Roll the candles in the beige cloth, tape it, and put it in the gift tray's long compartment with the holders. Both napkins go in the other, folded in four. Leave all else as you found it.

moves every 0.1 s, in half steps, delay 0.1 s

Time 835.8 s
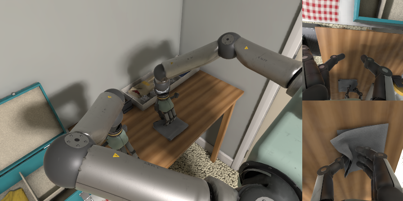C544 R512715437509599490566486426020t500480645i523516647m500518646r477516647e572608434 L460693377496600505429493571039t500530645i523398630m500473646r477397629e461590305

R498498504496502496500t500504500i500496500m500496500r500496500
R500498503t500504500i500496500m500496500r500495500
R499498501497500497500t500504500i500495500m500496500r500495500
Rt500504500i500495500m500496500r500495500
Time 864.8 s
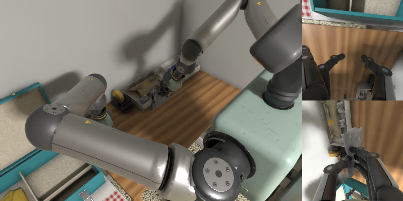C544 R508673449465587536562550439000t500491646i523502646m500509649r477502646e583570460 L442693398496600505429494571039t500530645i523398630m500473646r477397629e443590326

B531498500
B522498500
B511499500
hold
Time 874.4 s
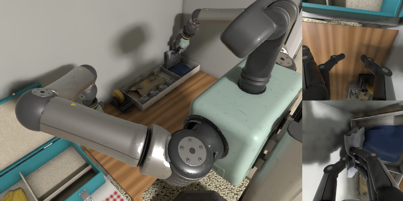C544 R534688561467588534562548438000t500491646i523502646m500509649r477502646e610603486 L433693410496600505429493571039t500530645i523398630m500473646r477397629e433590337

R505508490497500497500
R508510490497500497500
R508508490497500497500
R509508489496500496500
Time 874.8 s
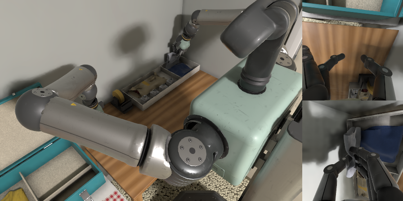C544 R535690560469589532563545437000t500491646i523502646m500509649r477502646e610603486 L433693410496600505429493571039t500530645i523398630m500473646r477397629e433590337

R509508486496500496500
R512510484495500494500
R514510482495500494500
R514508485495500494500
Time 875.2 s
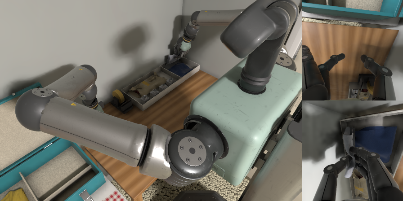C544 R537693558472591529565541435000t500491646i523502646m500509649r477502646e609604486 L433693410496600505429493571039t500530645i523398630m500473646r477397629e433590337

R514508485495500494500
R511506485495500497500
R508504488496500498500
R506502492499500499500
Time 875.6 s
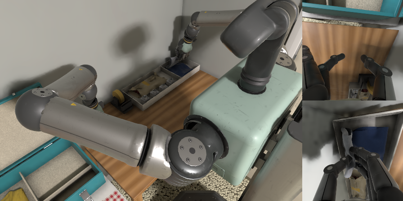C544 R540696555475594525566535434000t500491646i523502646m500509649r477502646e609604486 L432693410496600505429493571039t500530645i523398630m500473646r477397629e433590337

hold
hold
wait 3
R503498495499500499500
R506500492
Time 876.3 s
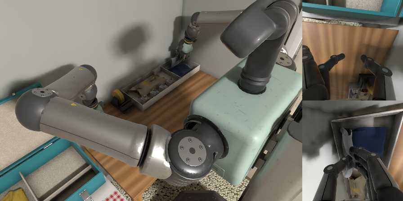C544 R541696554476594525566534434000t500491646i523502646m500509649r477502646e609604486 L433693410496600505429493571039t500530645i523398630m500473646r477397629e433590337

R509502489497500497500
R512504486496500496500
R512506484495500494500
R515508484495500494500
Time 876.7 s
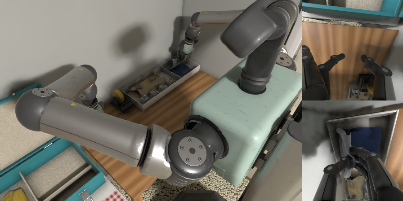C544 R543697552479595522567531433000t500492646i523502646m500509649r477502646e609604486 L433693410496600505429493571039t500530645i523398630m500473646r477397629e433590337

R515508484495500494500
R515510484495500494500
R511510485496500496500
R509508489496500496500
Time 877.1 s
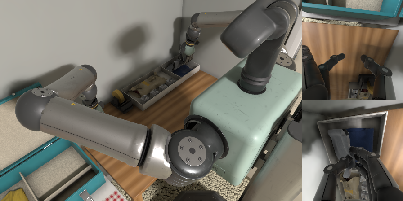C544 R546700549483597518568525432000t500492646i523502646m500509649r477501646e609604486 L433693410496600505429493571039t500530645i523398630m500473646r477397629e433590337

R508508490495500497500
R505510490493500495500
R505512490495500494500e479512503
R503512492496500496500e484516503
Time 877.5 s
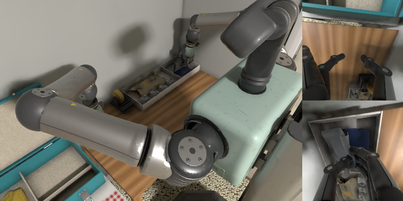C544 R547703548486598514569520431000t500492646i523502646m500509649r477501646e607605486 L433693410496600505429493571039t500530645i523398630m500473646r477397629e433590337

R506510495497500497500e483512502
R505508493497500497500
R503506495497500497500
R502504496
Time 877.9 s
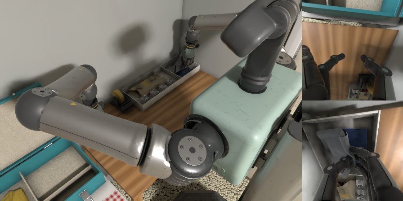C544 R548705547488599512570517430000t500492646i523502646m500509649r477501646e605607487 L433693410496600505429493571039t500530645i523398630m500473646r477397629e433590337

hold
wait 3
R502498496m500492497
R502498496499500499500t500505498i500501500m500494497r500501500
R502496496t500499498i500506500m500498497r500506500
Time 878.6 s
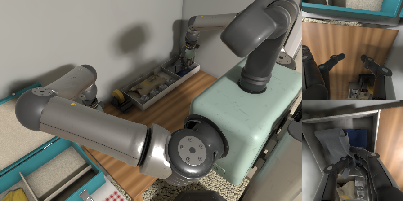C544 R548706547489599511570516430000t500492646i523502646m500509649r477501646e604607487 L433693410496600505429493571039t500530645i523398630m500473646r477397629e433590337

R503496495499500499500t500501499i500503501m500496498r500504501
R505496493499500499500t500498499i500506501m500499498r500506501
R503498495499500499500t500499499i500503500m500498498r500503500
R503498495497500497500t500495499i500505500m500501498r500505500
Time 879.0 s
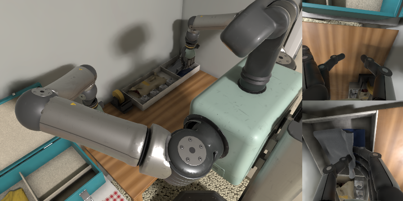C544 R549706546490599510570514430001t500491645i523505646m500509648r477505647e604607487 L432693410496600505429493571039t500530645i523398630m500473646r477397629e433590337

R503498495t500498499i500501500m500499498r500502500
R500496494499500499500t500495500i500504500m500503499r500504500
R503496495499500499500t500498500m500503500
Rt500495501i500506500m500506501r500506500
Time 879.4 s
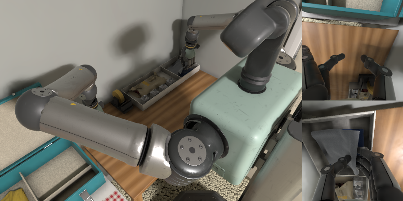C544 R549706545491599509570512430004t500488644i523509647m500509645r477510647e603607487 L432693410496600505429493571039t500530645i523398630m500473646r477397629e433590337

R502496496499500499500t500498500i500503500m500503501r500503500
R500496494t500496500i500505500m500505501r500505500
R500496494499500499500t500498500i500502500m500502500r500502500
R503494495t500497500i500504500m500504500r500503500
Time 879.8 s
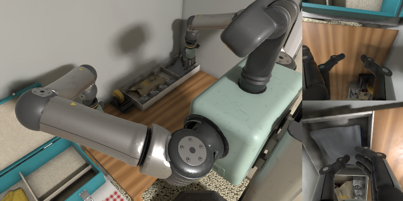C544 R550706545492599507570511430012t500484645i523514646m500514646r477514647e602607487 L433693410496600505429493571039t500530645i523398630m500473646r477397629e433590337

R503494495499500499500i500502500m500502500
Rt500497500i500502500m500503500r500502500
R503496495499500499500t500498500r500502500
R505496493t500498500i500502500
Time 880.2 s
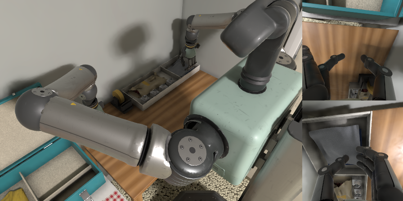C544 R550705545493600507570509430018t500481645i523517646m500517646r477517647e601607487 L433693410496600505429493571039t500530645i523398630m500473646r477397629e433590337

R505494493499500499500m500501500r500502500
R505494493m500501500
R505494493499500499500t500499500i500501500m500501500
R505494493497500497500m500501500
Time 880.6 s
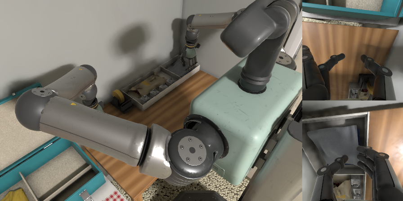C544 R551705544494600505570508429021t500480645i523519647m500519646r477519647e602606487 L433693410496600505429493571039t500530645i523398630m500473646r477397629e433590337

R503492495t500499500i500501500m500501500r500501500
R502492496499500499500t500499500m500501500
R503490495497500497500t500499500i500501500m500501500
R502486496497500497500
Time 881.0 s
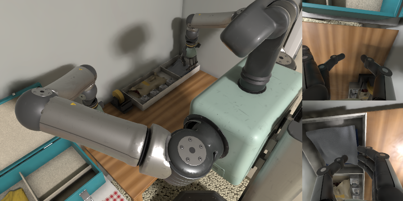C544 R552704543496600504570506429023t500479645i523520647m500520646r477520647e601606487 L432693410496600505429493571039t500530645i523398630m500473646r477397629e433590337

R502484496497500497500t500499500i500501500m500501500r500501500
R502482496496500496500
R500480497496500496500t500499500i500501500m500501500
R500478497
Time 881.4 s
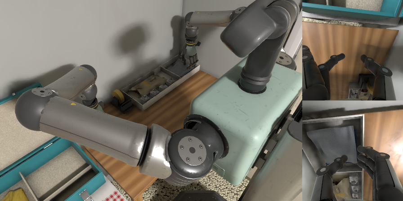C544 R552701543498600501571502429025t500478645i523521647m500521647r477521647e598605487 L433693410496600505429493571039t500530645i523398630m500473646r477397629e433590337

R500478497t500499500i500501500m500501500r500501500
R500474497t500499500
R496470498t500498500i500501500m500501500r500502500
R494470500m500501500r500501500
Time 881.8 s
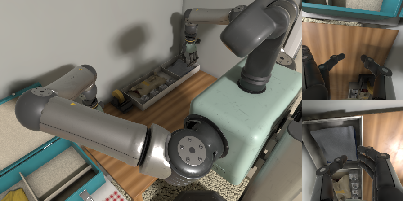C544 R552697543500600500571500429026t500477645i523521647m500521647r477521647e597603486 L432693410496600505429493571039t500530645i523398630m500473646r477397629e433590337

R496470498i500501500m500501500r500501500
R496476498i500501500m500501500
R499484499
hold
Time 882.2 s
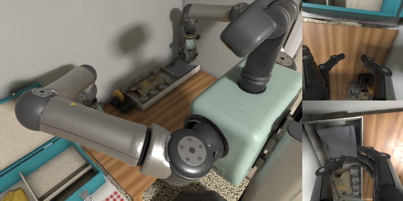C544 R551691543499600500571501429029t500476645i523522647m500522647r477522647e596600486 L432693410496600505429493571039t500530645i523398630m500473646r477397629e433590337

R500496497
hold
hold
R498494491t500498500i500501500m500502500r500502500
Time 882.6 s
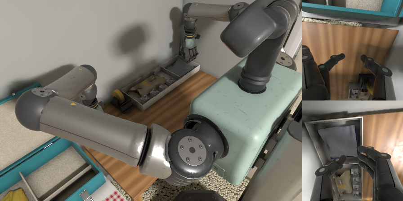C544 R551690543500600500571500429030t500476645i523523647m500523647r477523647e595600486 L432693410496600505429493571039t500530645i523398630m500473646r477397629e433590337

R492488485
R488480478t500495500i500505500m500505500r500505500
R483476472t500499500i500502500m500501500r500501500
R479474465t500496500i500504500m500504500r500504500
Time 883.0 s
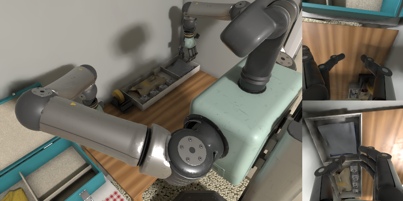C544 R549687540500600500571501429035t500473645i523525647m500526647r477526647e597598486 L433693410496600505429493571039t500530645i523398630m500473646r477397629e433590337

R477474462t500499500i500501500m500501500r500501500
R475474460t500495500i500504500m500504500r500504500
R477478459t500499500i500501500m500501500r500501500e492484497
R473478455t500496500i500504500m500504500r500504500e492474494
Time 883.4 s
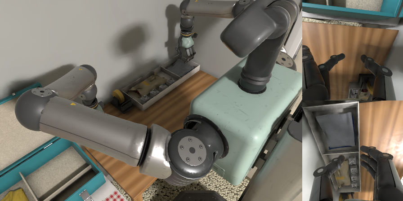C544 R544682533500600501571501429041t500470645i523528647m500528647r477528647e599595485 L432693410496600505429493571039t500530645i523398630m500473646r477397629e433590337

R472478450t500499500i500501500m500501500r500501500e492474494
R472478445t500496500i500504500m500504500r500504500
R471480440t500499500i500501500m500501500r500501500
R469482439t500496500i500504500m500504500r500504500e486478494
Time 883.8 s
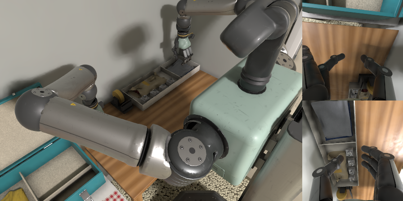C544 R537678522500600501571501429046t500468645i523531647m500531647r477531647e599590484 L432693409496600505429493571039t500530645i523398630m500473646r477397629e433590337

R469482436t500499500i500501500m500501500r500501500e485472492
R471482435t500495500i500504500m500504500r500504500
R472484436t500499500i500501500m500501500r500501500
R475488436t500495500i500504500m500504500r500504500e482480492
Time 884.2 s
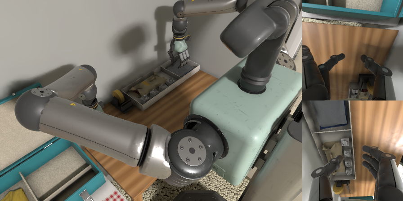C544 R531675508500600501571501429051t500465645i523533647m500534647r477533647e599586483 L432693409496600505429493571039t500530645i523398630m500473646r477397629e433590337

R478490437t500499500i500501500m500501500r500501500e481474490
R480490432t500495500i500504500m500504500r500504500e483484493
R480492424t500499500i500501500m500501500r500501500e486492496
R482494420t500495500i500505500m500504500r500504500
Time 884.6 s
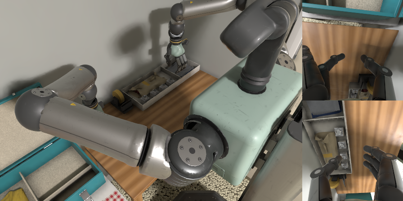C544 R526673496500600501571501429055t500463645i523535647m500535647r477535647e597581481 L432693409496600505429493571039t500530645i523398630m500473646r477397629e433590337

R483492418t500499500i500501500m500501500r500501500
R487492420t500496500i500505500m500504500r500505500
R487494426t500499500i500501500m500501500r500502500e478486493
R490496431t500495500i500504500m500505500r500505500e475482490
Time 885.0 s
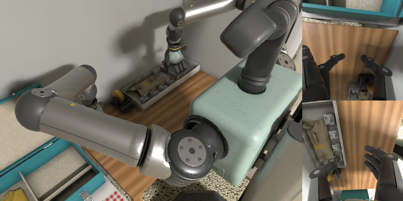C544 R522672477500600501571501429061t500460645i523539647m500539647r477539647e594580480 L432693409496600505429493571039t500530645i523398630m500473646r477397629e433590337

R493494444t500498500i500501500m500501500r500501500
R495496459t500495500i500504500m500505500r500504500
R497498473t500493500i500507500m500507500r500506500
Rt500490500i500510500m500510500r500510500
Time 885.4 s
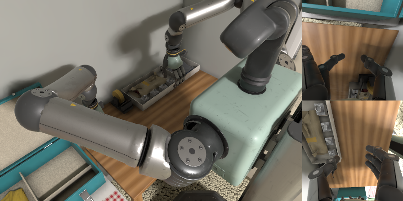C544 R520671466500600501571501429068t500456645i523542647m500542647r477542647e591577479 L432693409496600505429493571039t500530645i523398630m500473646r477397629e433590337

R502498496t500488500i500512500m500511500r500511500
Rt500489500i500510500m500510500r500510500
hold
hold
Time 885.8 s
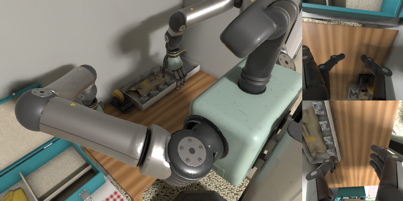C544 R520671465500600500571500429089t500446645i523553647m500553647r477553647e590577479 L432693409496600505429493571039t500530645i523398630m500473646r477397629e433590337

hold
hold
R503500500
hold
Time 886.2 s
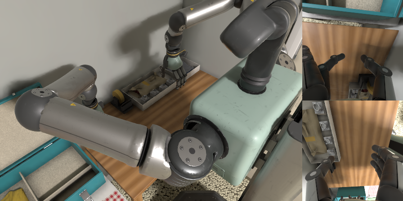C544 R520671465500600500571500429096t500442645i523556647m500556647r477556647e590577479 L432693409496600505429493571039t500530645i523398630m500473646r477397629e433590337

hold
hold
hold
hold
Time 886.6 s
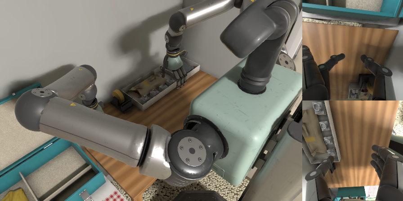C544 R520671465500600500571500429096t500442645i523556647m500556647r477556647e590577479 L432693409496600505429493571039t500530645i523398630m500473646r477397629e433590337

hold
hold
hold
hold
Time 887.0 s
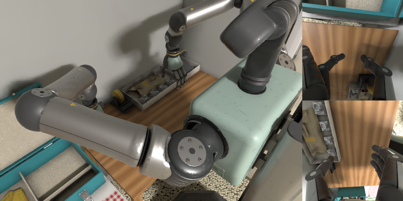C544 R520671465500600500571500429096t500442645i523556647m500556647r477556647e590577479 L432693409496600505429493571039t500530645i523398630m500473646r477397629e433590337

done
